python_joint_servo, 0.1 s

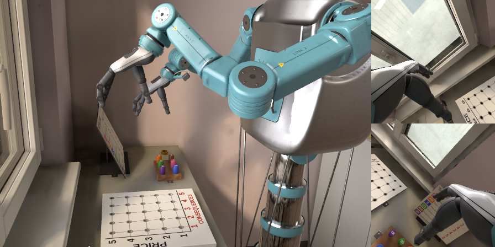R joints -6 45 0 127 32 -75 26, 388 -338 270, 0 0 -100, 100 0 0, 96, tips 15 -12 123, 21 106 124, 4 106 125. L joints 64 11 -54 94 27 -100 55, 534 39 414, 0 0 -100, -100 0 0, 96, tips 15 12 123, 21 -106 124, 4 -106 125. Torso joints 460. Base. Camera 646 929 639, -28 -91 -30, -96 28 4
right.servo_j([-0.102, 0.788, 0.005, 2.216, 0.550, -1.306, 0.454])
right.gripper.move(0.096)
right.move_thumb(0.015, -0.012, 0.123)
right.move_index(0.021, 0.106, 0.124)
right.move_middle(0.004, 0.106, 0.125)
left.servo_j([1.122, 0.187, -0.934, 1.642, 0.466, -1.753, 0.953])
left.gripper.move(0.096)
left.move_thumb(0.015, 0.012, 0.123)
left.move_index(0.021, -0.106, 0.124)
left.move_middle(0.004, -0.106, 0.125)
torso.move(0.460)
base.move(0.000, 0.000, 0.000)

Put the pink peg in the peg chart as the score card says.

right.servo_j([-0.103, 0.788, 0.006, 2.218, 0.550, -1.305, 0.454])
left.servo_j([1.116, 0.183, -0.927, 1.644, 0.458, -1.757, 0.947])
torso.move(0.457)
